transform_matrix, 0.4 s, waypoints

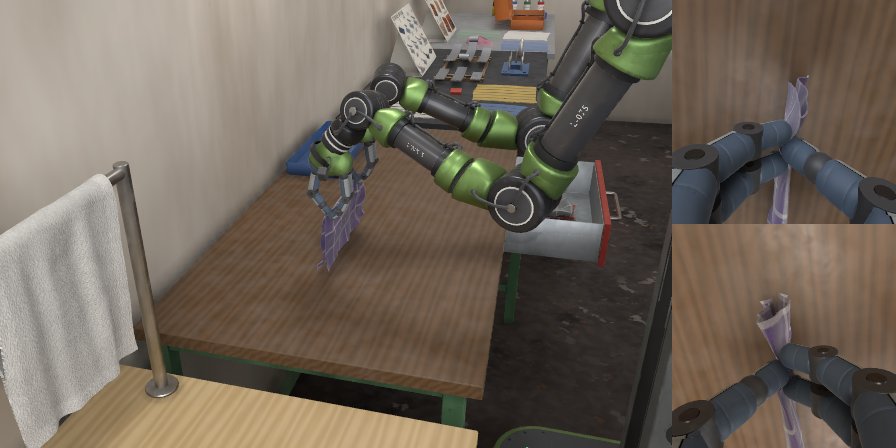R 613 -140 999, 1 0 -100, -100 8 -1, 0, tips 0 -5 145, 12 6 147, -12 6 146. L 613 60 999, 1 0 -100, 100 0 1, 0, tips 0 7 145, 12 -4 146, -12 -4 146. Base. Camera 224 1233 1585, 28 -85 -45, -96 -30 -3
right matrix: -0.078 -0.997 0.014 0.613 -0.997 0.078 0.003 -0.140 -0.004 -0.014 -1.000 0.999; gripper: 0.000; thumb: 0.000 -0.005 0.145; index: 0.012 0.006 0.147; middle: -0.012 0.006 0.146
left matrix: -0.004 1.000 0.013 0.613 1.000 0.004 -0.004 0.060 -0.004 0.013 -1.000 0.999; gripper: 0.000; thumb: 0.000 0.007 0.145; index: 0.012 -0.004 0.146; middle: -0.012 -0.004 0.146
base: 0.000 0.000 0.000

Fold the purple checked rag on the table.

right matrix: -0.120 -0.985 0.126 0.570 -0.993 0.120 0.000 -0.140 -0.015 -0.125 -0.992 0.977; thumb: 0.000 0.008 0.138; index: 0.012 -0.005 0.142; middle: -0.012 -0.004 0.142
left matrix: -0.003 0.992 0.124 0.569 1.000 0.003 -0.003 0.060 -0.003 0.124 -0.992 0.976; thumb: 0.000 -0.005 0.139; index: 0.012 0.005 0.142; middle: -0.012 0.006 0.142
